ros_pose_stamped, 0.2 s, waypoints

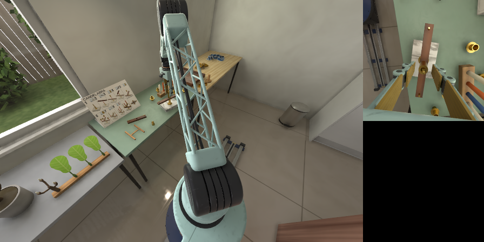R 757 -609 918, 0 0 -100, 97 -23 0, 54. Base. Camera 30 145 1602, 41 -55 -73, -80 -60 0
pose: {position: {x: 0.7571, y: -0.6093, z: 0.9179}, orientation: {x: -0.783, y: -0.621, z: 0.000, w: 0.002}}
gripper: {position: 0.0538}
base: {forward: 0.0000, left: 0.0000, turn_left: 0.000}

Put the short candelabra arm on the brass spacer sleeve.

pose: {position: {x: 0.7644, y: -0.5874, z: 0.9469}, orientation: {x: -0.789, y: -0.615, z: 0.000, w: 0.002}}
